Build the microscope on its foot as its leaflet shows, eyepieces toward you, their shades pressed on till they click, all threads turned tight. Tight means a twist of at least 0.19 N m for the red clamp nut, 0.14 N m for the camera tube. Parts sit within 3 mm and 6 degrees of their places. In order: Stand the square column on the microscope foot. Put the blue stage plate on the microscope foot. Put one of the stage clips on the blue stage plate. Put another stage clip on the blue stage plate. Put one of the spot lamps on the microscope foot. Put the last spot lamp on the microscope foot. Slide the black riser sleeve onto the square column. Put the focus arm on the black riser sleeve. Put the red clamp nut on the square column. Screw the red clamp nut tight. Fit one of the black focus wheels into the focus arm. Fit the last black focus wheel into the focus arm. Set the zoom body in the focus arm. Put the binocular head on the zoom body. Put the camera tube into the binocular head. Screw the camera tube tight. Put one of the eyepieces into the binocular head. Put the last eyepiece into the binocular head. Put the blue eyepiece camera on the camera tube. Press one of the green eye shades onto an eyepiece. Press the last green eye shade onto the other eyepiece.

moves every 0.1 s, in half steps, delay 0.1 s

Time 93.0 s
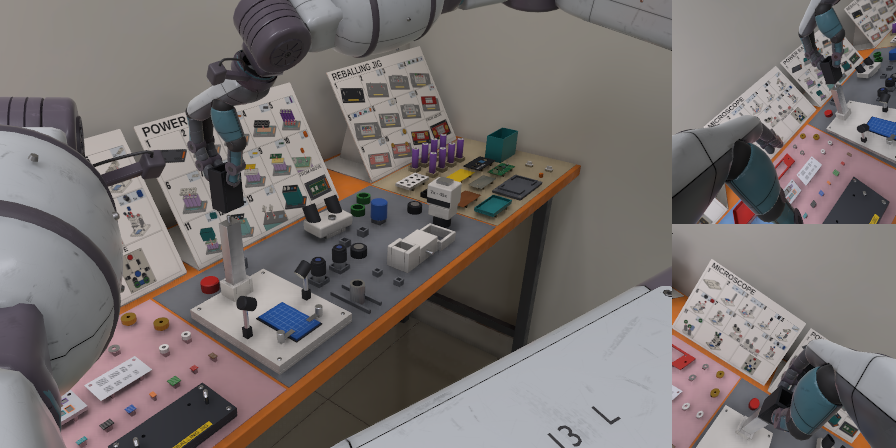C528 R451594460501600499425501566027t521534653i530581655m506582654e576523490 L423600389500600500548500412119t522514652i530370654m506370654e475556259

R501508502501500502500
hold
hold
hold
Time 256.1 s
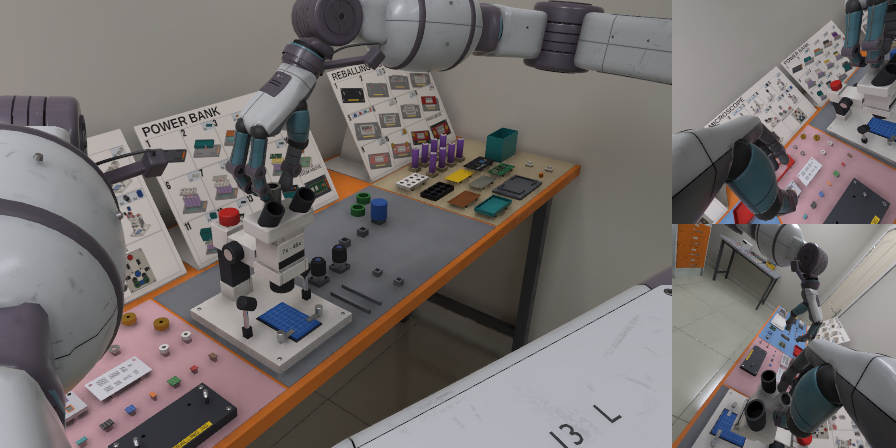C528 R474592442494600502438498422021t521538652i530580654m506578654e594554504 L423600389500600500549500413042t521473653i530411655m506411654e475557259

R497500500499464498500t502523493i499485496m500493497
Rt502522493i500485496
R502500499499498498500t502522492i500484495m500492497
hold
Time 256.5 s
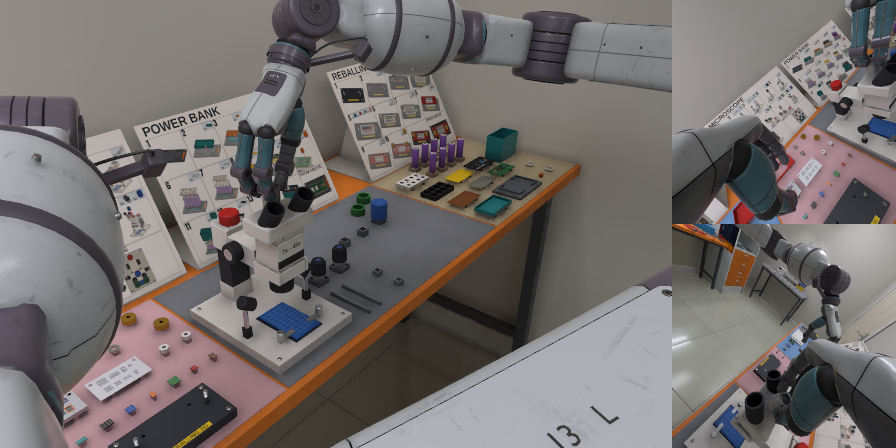C528 R473592442494600500451498413016t522541652i530578654m505577654e590556502 L423600389500600500549500413042t521473653i530411655m506411654e475557259

R500500500
hold
hold
R500500500500528500500e522484514
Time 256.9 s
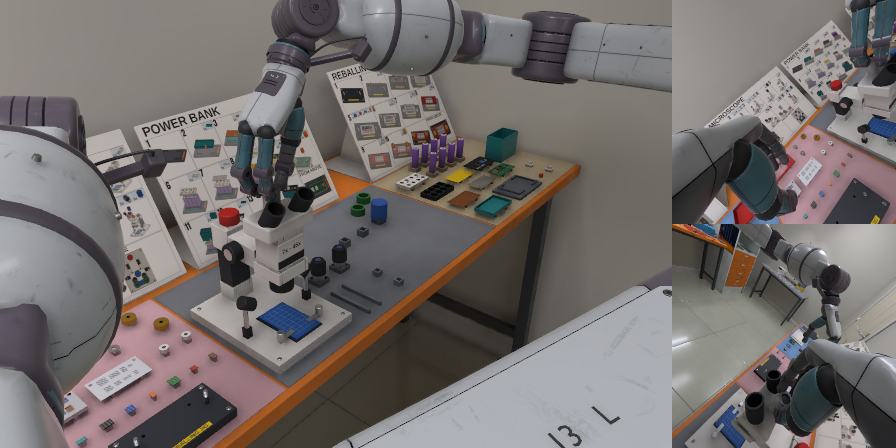C528 R474592442495600500451498413016t522541652i530578654m505577654e590556502 L423600389500600500549500413042t521473653i530411655m506411654e475557259

R500500497498554501500
R502500496500570503500
R500500497498572504500
R499500496498572504500e524486513
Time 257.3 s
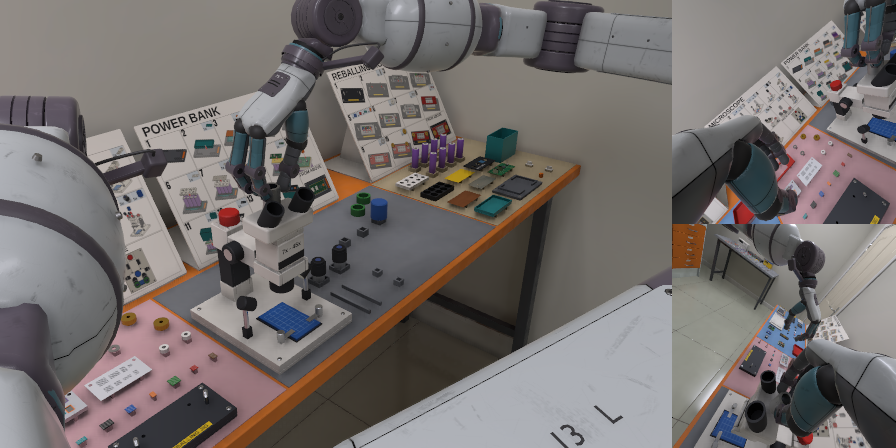C528 R474592442495600502418497442016t521541652i530578654m505577654e597551506 L423600389500600500549500413042t521473653i530411655m506411654e475556259

R500500497497574502500e510520503
R499500496497578502500
R498500497500582503500
R498500497500588503500
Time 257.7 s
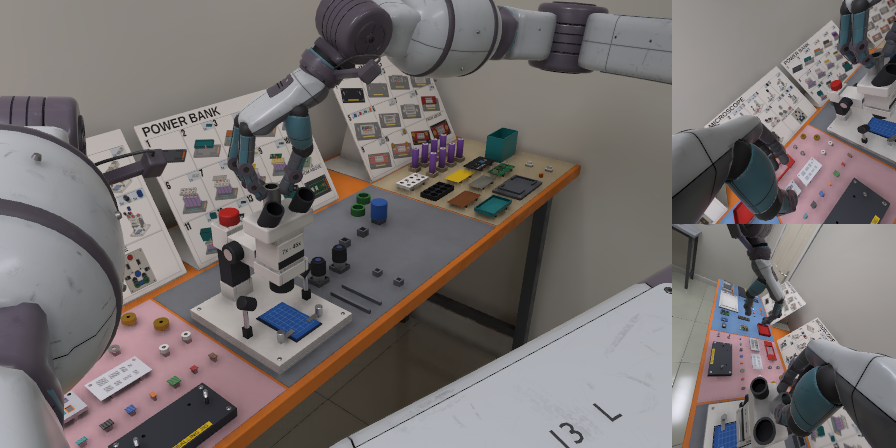C528 R473592441495600503400496494016t521541652i530578654m505577654e597552506 L423600389500600500549500413042t521473653i530411655m506411654e475556259

R497500495500592503500
R495500496500598503500e429490460
R495500496501600502500t502515496i499490497m501495498
R496500498501590502500t501504499i500497499m500499499
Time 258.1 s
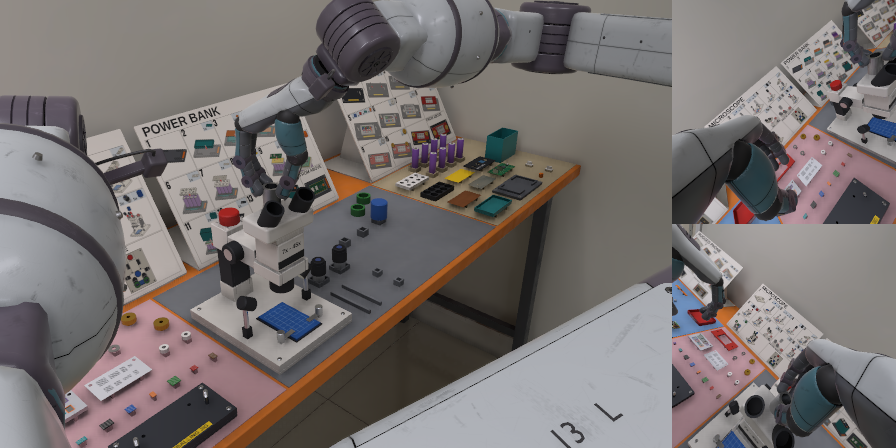C528 R473592441495600503414494550016t521541652i530578654m505577654e589552502 L423600389500600500549500413042t521473653i530411655m506411654e475556259

R496500498502572499500t500499500i500501500m500501500e433496452
R499500498502542499500
R500500500503510498500t501500500i500501500m500501500
R503502500503472498500t501500500i500501500
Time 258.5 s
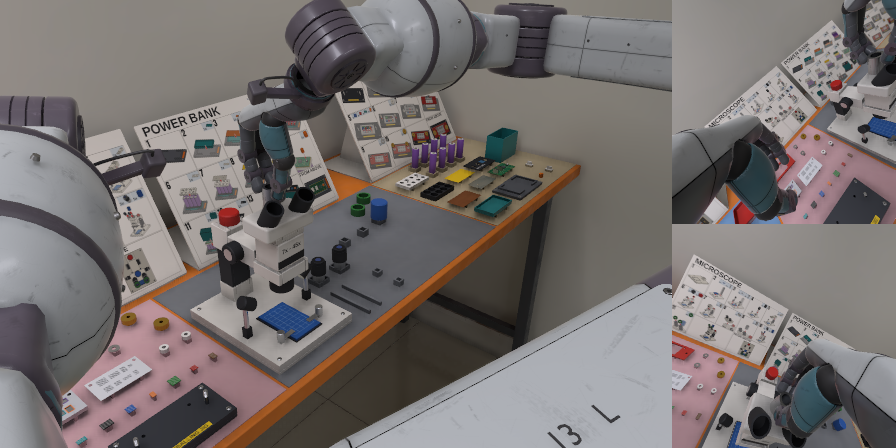C528 R472592441497600505442494581020t520538652i530579654m505578654e576551493 L423600389500600500549500413042t521473653i530411655m506411654e475556259

R503500500502442496500t501499500i500502500m500501500e550496538
R504500502500416497500m500501500
R504500502502402499500e579504552
R503500505502402499500i500499500e578502547
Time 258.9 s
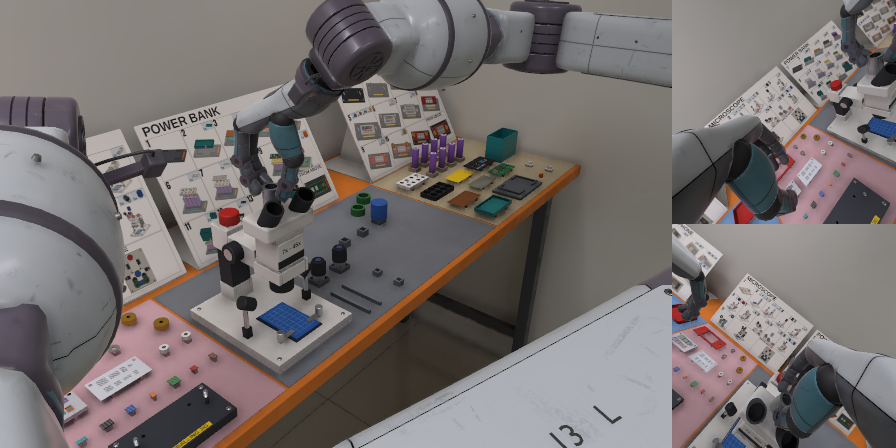C528 R473593441497600506408495540023t521537652i530581654m505580654e588551501 L423600389500600500549500413042t521473653i530411655m506411654e475556259

R503498505500408500500e567490538
R502496503497414500500t500499500m500501500
R501500504497420500500
R500500503499422498500
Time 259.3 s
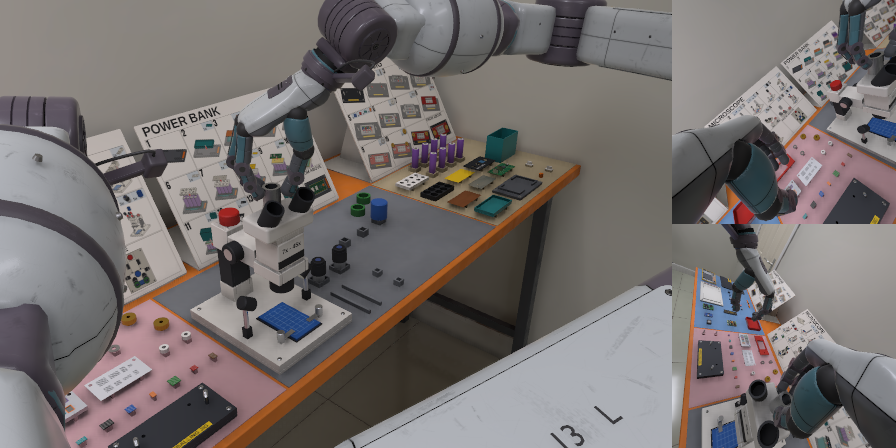C528 R474592441496600504402497479023t521537652i530580654m505581654e597550506 L423600389500600500549500413042t521473653i530411655m506411654e475557259

R498500504499424498500t500499500
R500498503499424498500e487518492
R500500503499424498500i499499500m501498500
R500500503500426497500t500503500i499496500m501496500
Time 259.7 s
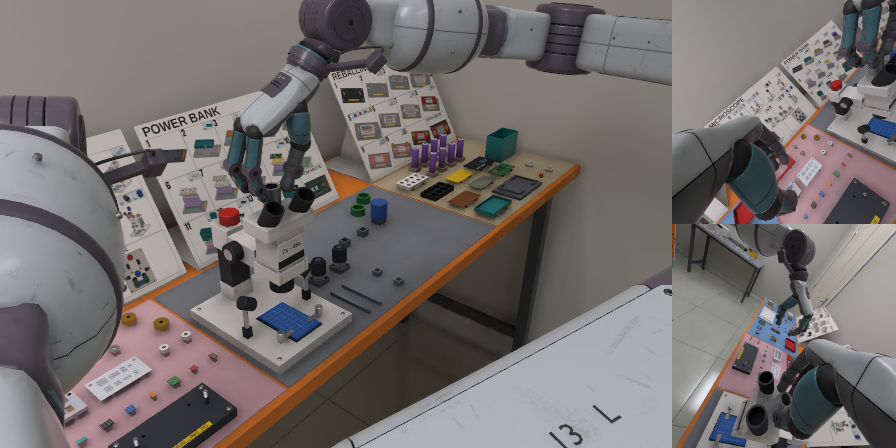C528 R474592442494600502427498432024t521536652i530580654m505581654e595554505 L423600389500600500549500413042t521473653i530411655m506411654e475556259

R498502501500436497500t500503500m500496500
R497500500499460498500t500503501i500501500m500496500
R500500500499490498500t500503499i500497499m500500499
R503500500499528498500t501513496i500491497m500498498e518486512
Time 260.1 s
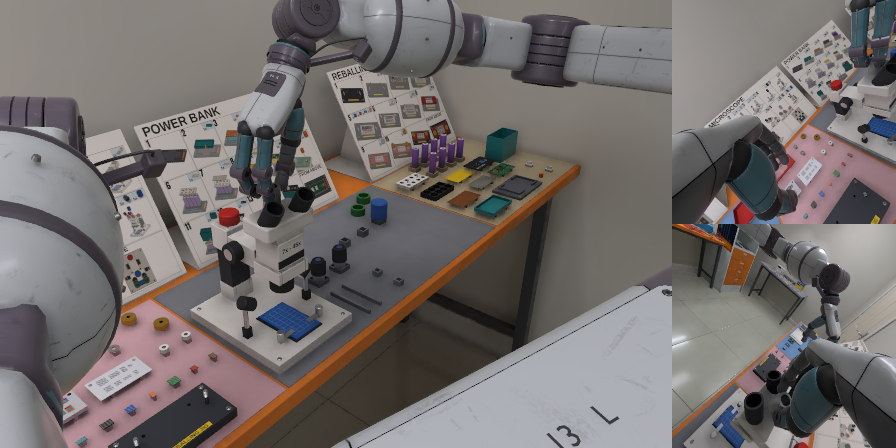C528 R473592442495600501450498413021t521537653i530579654m506577654e590558502 L423600389500600500549500413042t521473653i530411655m506411654e475556259

R502500499500556500500t502520493i500485495m500495497
R502498499498570501500t502516495i500489496m500495498
R500500497497574502500t502518494i499487496m501494498
R499498496498576504500t503521493i499485495m501493498e525486514
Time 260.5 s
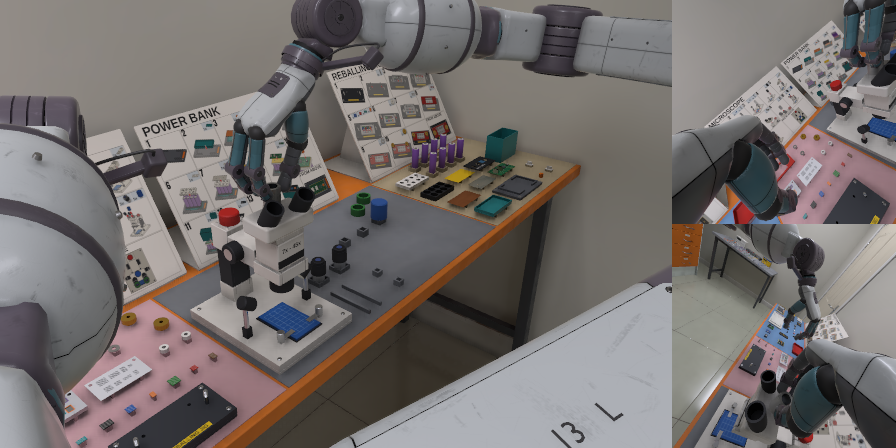C528 R474592442496600502421498438017t521539652i530577654m505577653e595554505 L423600389500600500549500413042t521473653i530411655m506411654e475556259

R500498497498576504500
R499500496498576504500
R498498497500578503500
R498498497500584503500e466482483
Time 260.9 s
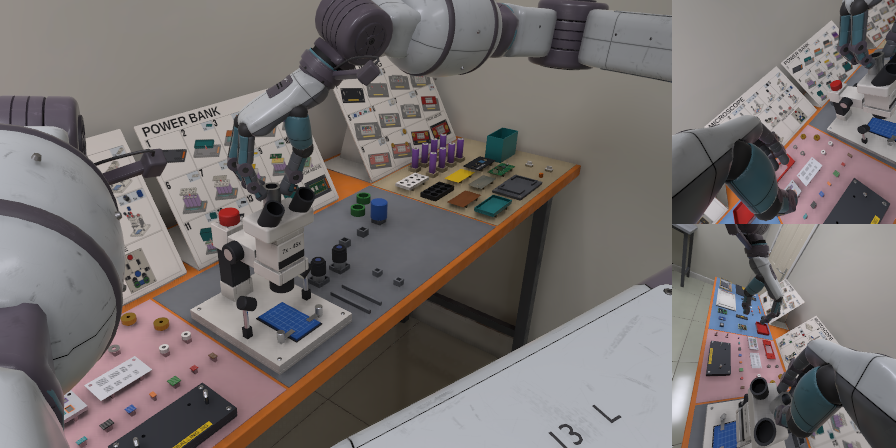C528 R473592441496600503400496495017t521540652i530577654m506577654e597551506 L423600389500600500549500413042t521473653i530411655m506411654e475556259

R498500497500590503500
R498500497498596501500e433484462
R498500497498600501500t503515495i499490497m500496498
R496498498501590502500t501504499i500497499m500499499
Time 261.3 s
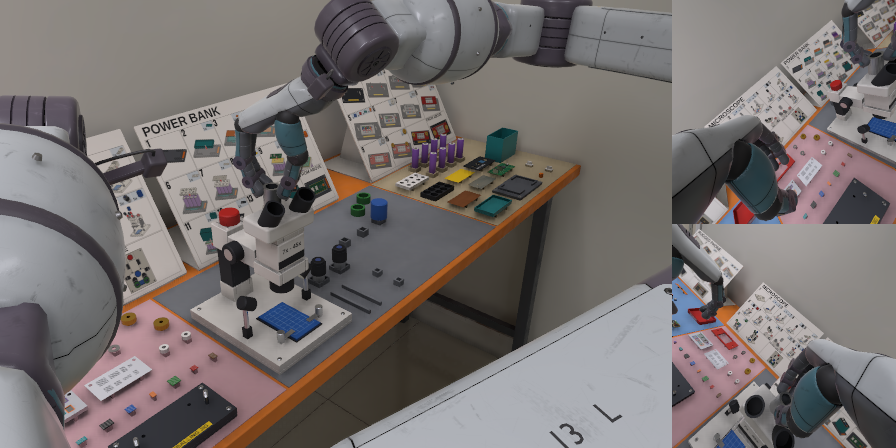C528 R473592441497600503414496550017t521540652i530577654m506577654e589549502 L423600389500600500549500413042t521473653i530411655m506411654e475556259

R496498498503572500500t500499500i500501500m500501500e433494452
R498498497502542499500
R499498498502510499500t500499500i500501500m500501500
R503500500503472498500i500501500
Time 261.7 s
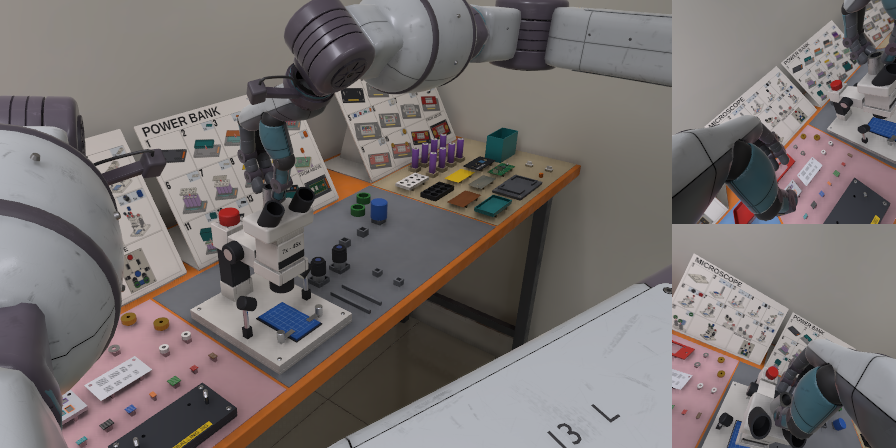C528 R472592441497600504441495581021t520538652i530579654m506579654e576548493 L423600389500600500549500413042t521473653i530411655m506411654e475556259

R503500500503440498500e548496537
R504500502502416499500
R504500502502402499500e583506554
R505498504502402499500i500499500
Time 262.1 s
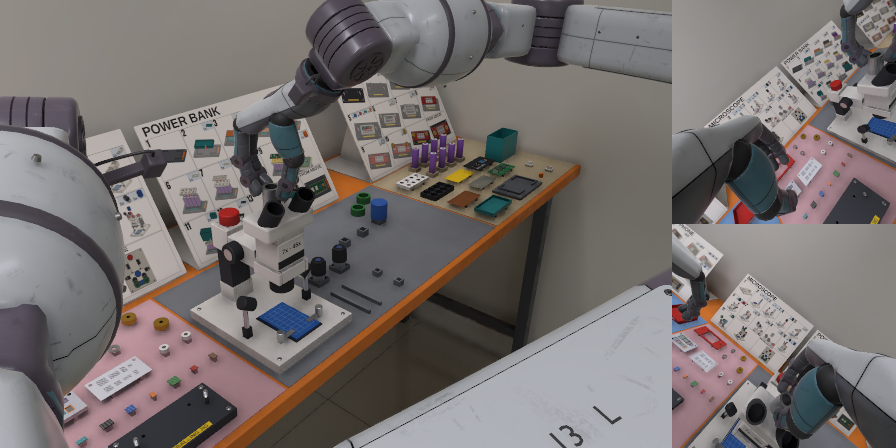C528 R473592441497600505412495548022t520537652i530580654m506579654e584548499 L423600389500600500549500413042t521473653i530411655m506411654e475556259

R502498503500408500500m501500500e567492538
R502500503497414500500
R501498504497420500500
R501500504499424498500i500498499
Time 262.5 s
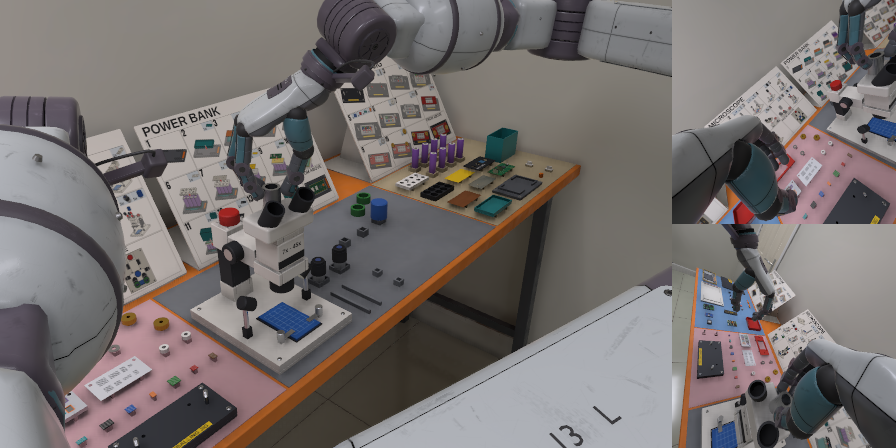C528 R474592441496600504402497479022t520537652i530580654m507579654e598548507 L423600389500600500549500413042t521473653i530411655m506411654e475557259

R500498503499424498500m499500500e499518498
R500500503499424498500
R498500501499426498500t501498501i499502501m499501501
R500502503500426497500m500497501e457546474
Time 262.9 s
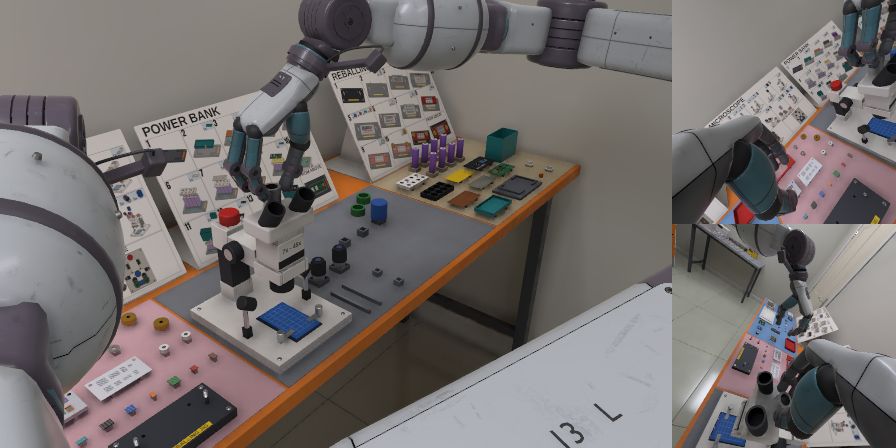C528 R474592442495600503423498437022t520537652i531579654m506579654e597551506 L423600389500600500549500413042t521473653i530411655m506411654e475556259

R500500503500430497500m500496501
R498500501499452498500i500501500m500495500
R499500498499478498500t500503499i500497499m500499499
Rt501513497i500491498m500497498
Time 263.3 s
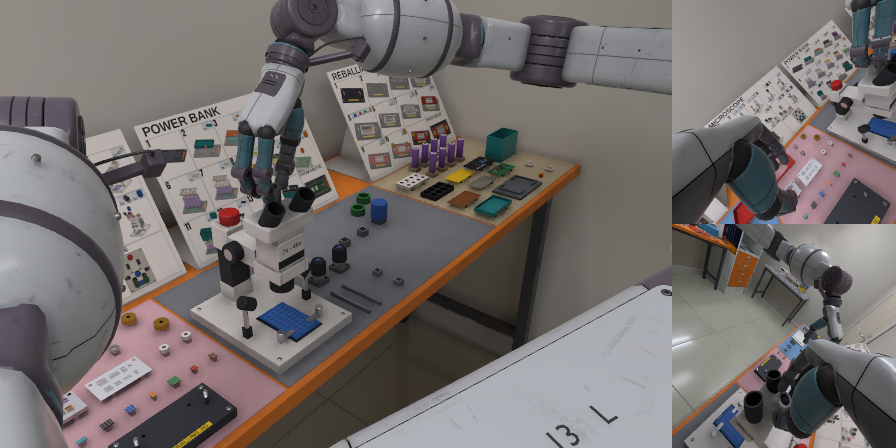C528 R473592442494600500454498411023t521535653i530582655m506576655e589558502 L423600389500600500549500413042t521473653i530411655m506411654e475556259

Rt502522494i500486496m501495497
Rt502519495
Rt502515496i500489497
Rt502515496m500494498
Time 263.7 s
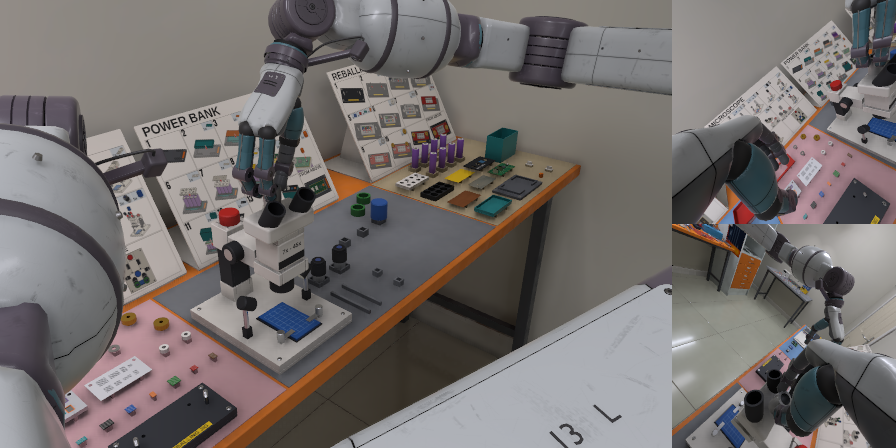C528 R473592442495600500455498411017t521539653i530578654m506575654e589558501 L423600389500600500549500413042t521473653i530411655m506411654e475556259

R502498499500510500500t502516495i499488497
R502500499500524500500t502517495
R502500499498532501500t502519494i499488496e523488515
R502500499498534501500t503521493i499486495m501493497
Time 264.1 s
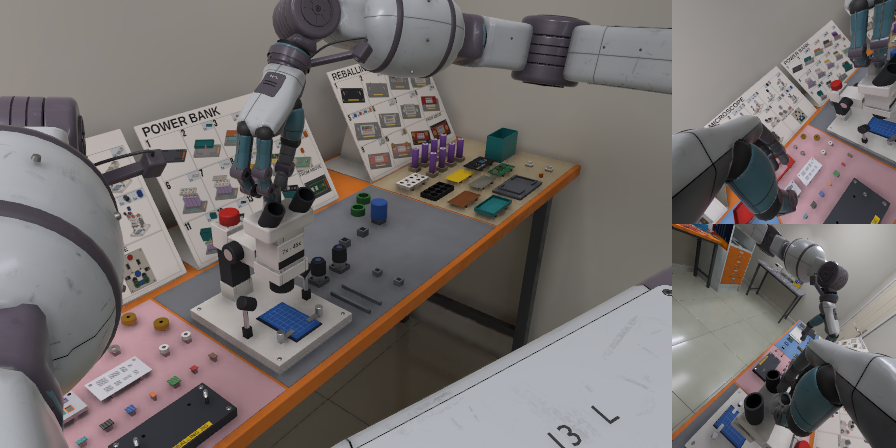C528 R473592442495600501445498416017t520539653i530578654m506575654e590558502 L423600389500600500549500413042t521473653i530411655m506411654e475556259

R500500500500536503500t504523492i500485495m501492497
R500500500500536503500
R502500499498534501500m500492497
R502500499498534501500
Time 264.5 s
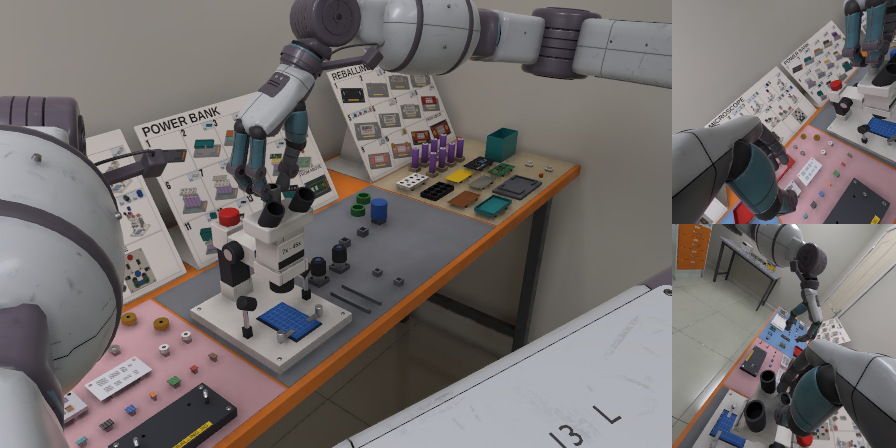C528 R473592442495600502426497433016t520540652i531577654m506575654e595555505 L423600389500600500549500413042t521473653i530411655m506411654e475556259

R502498499498534501500e517480510
R502498499500534503500
R500500497500534503500
R500500497498534501500
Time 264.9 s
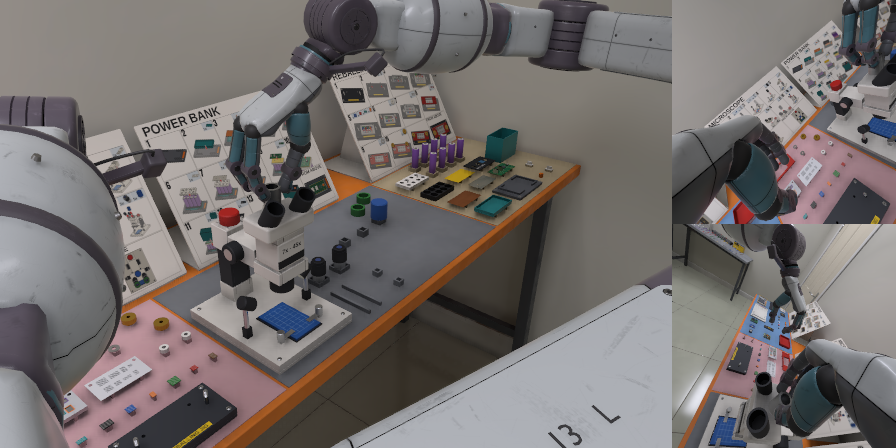C528 R474592442494600502412496452016t520540652i531577654m506575654e598552507 L423600389500600500549500413042t521473653i530411655m506411654e475556259

R500500500500534500500t506522493
R500500500500534500500e501482502
R499498498500536500500
R500500497500536500500
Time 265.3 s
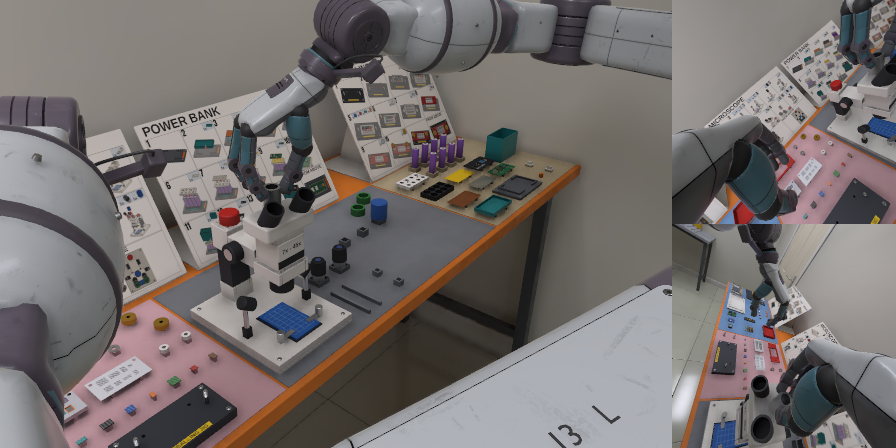C528 R473592442495600503403496475016t519540652i531577654m506575654e599549507 L423600389500600500549500413042t521473653i530411655m506411654e475557259

R500500497500534503500
R499500498500534503500t509522492i498486495
R500498500500528500500
R499498498502520499500
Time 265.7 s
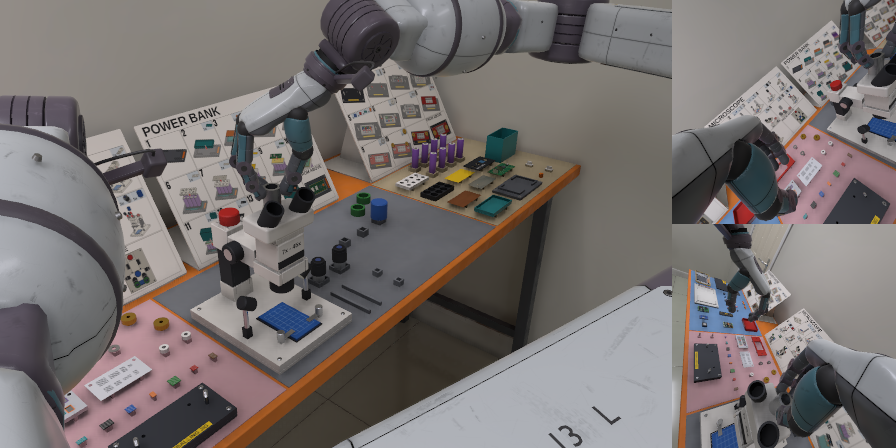C528 R473592441494600503400494499015t518540652i531577654m505575654e597548507 L423600389500600500549500413042t521473653i530411655m506411654e475557259

R500500500500500500500
hold
Rt511523493
hold
